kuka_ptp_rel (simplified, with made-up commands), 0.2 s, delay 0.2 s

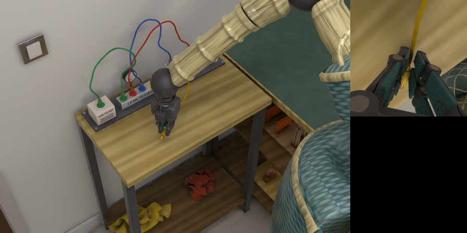R joints 127 -14 50 97 125 46 125, 608 279 61, 11 -2 -99, -65 -76 -6, 12. Torso joints 575. Camera -449 558 1389, 62 -18 -76, -31 -95 -2

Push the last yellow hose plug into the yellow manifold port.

PTP_REL {A1 1.47, A2 -0.14, A3 0.10, A4 1.77, A5 -9.15, A6 0.29, A7 3.43}
GRIP(0.1)
